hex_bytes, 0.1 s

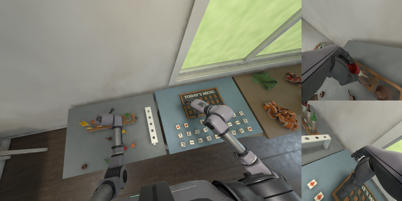R 285 697 197, 0 100 0, -60 0 80, 96, tips 15 -12 123, 26 105 124, 5 106 125, -16 106 122, -40 102 103. L -372 831 163, 0 100 -1, 96 -1 -29, 30, tips 15 -24 124, 22 -68 125, 5 -69 125, -11 -40 61, -27 -38 56. Base. Camera 1789, 0 93 36, 100 0 0

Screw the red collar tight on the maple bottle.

8008008008008008000008008008008008008008008008008008008008008008008008008008017FAAB6D7E8008008008008008008008008008008007F4800800800800800800
